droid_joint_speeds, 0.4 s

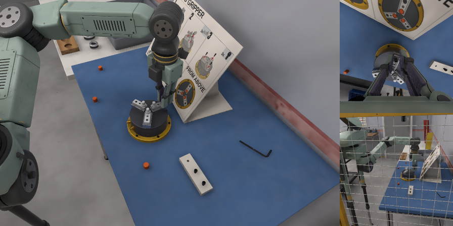R joints -72 113 76 108 64 96 -58, 653 104 103, 0 1 -100, 32 -95 -1, 15. Torso joints 593. Camera 419 -334 601, 33 57 -75, 88 -47 4

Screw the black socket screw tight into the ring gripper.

[-0.04, 0.00, -0.01, 0.02, -0.02, -0.01, -2.21, 0.88, -0.001]
